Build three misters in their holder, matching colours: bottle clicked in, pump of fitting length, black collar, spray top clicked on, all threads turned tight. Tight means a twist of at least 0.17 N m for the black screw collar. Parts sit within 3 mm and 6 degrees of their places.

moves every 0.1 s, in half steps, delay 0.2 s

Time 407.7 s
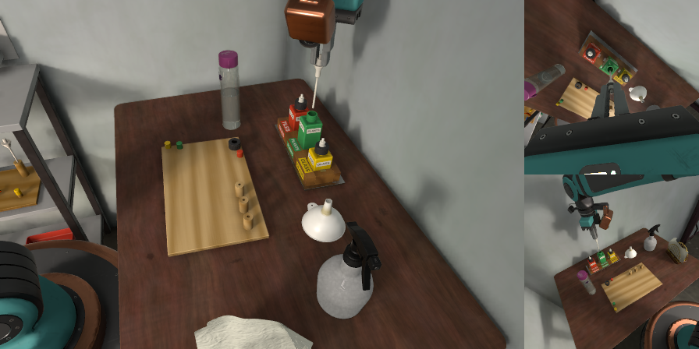C545 R527576400503600499591497458009

R500568500
R500580500
R497580499
R497572499
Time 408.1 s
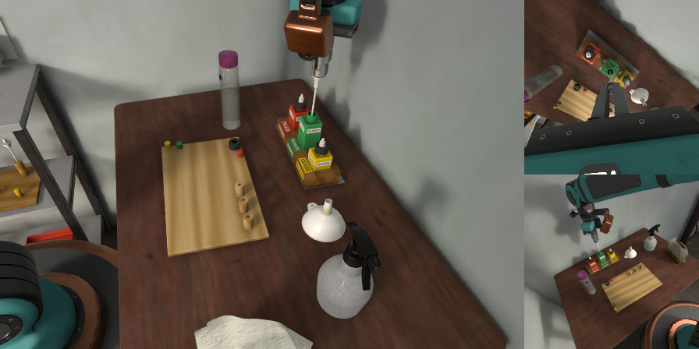C545 R527584400502600498591497458009

R497562499
R499550498
R499538498
R499526498
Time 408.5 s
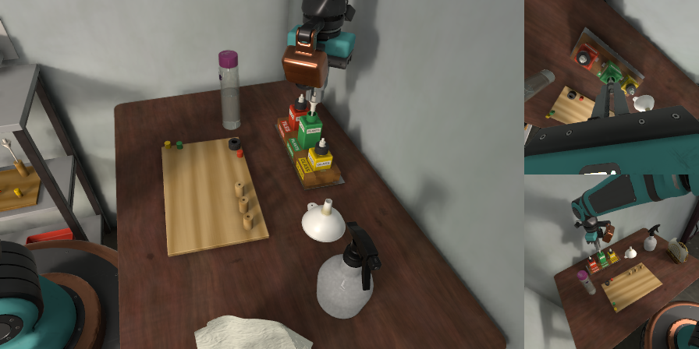C545 R527597400502600498591497458009

R497516499
hold
hold
R499498498
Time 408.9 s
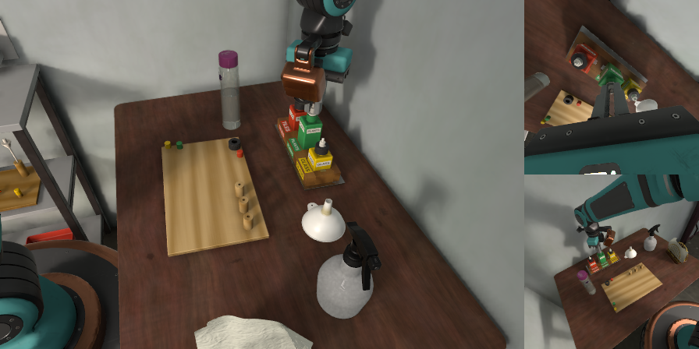C545 R527603400503600498591497458009

hold
hold
R500498500500500500540
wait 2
R497498499
